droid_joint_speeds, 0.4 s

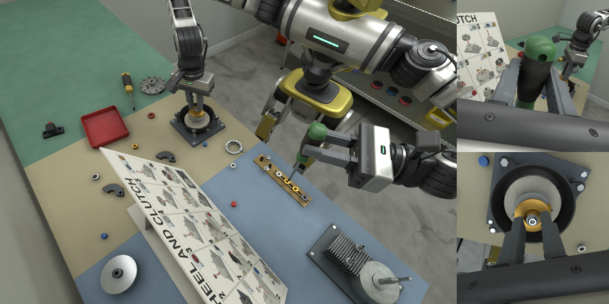R joints 118 54 -120 115 -77 78 34, 399 -230 93, 0 0 -100, 36 -93 0, 20. L joints 69 72 -63 115 -25 31 -66, 455 131 281, 34 -94 -6, -94 -34 0, 31. Torso joints 384. Base. Camera 742 151 594, -46 -32 -83, -63 77 5

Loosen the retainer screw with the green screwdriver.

[0.09, -0.03, -0.11, 0.01, 0.04, -0.06, 2.04, 0.82, -0.01, 0.00, 0.00, 0.00, 0.00, 0.00, -0.01, 1.00, 0.002, 0.000, 0.000, 0.000]
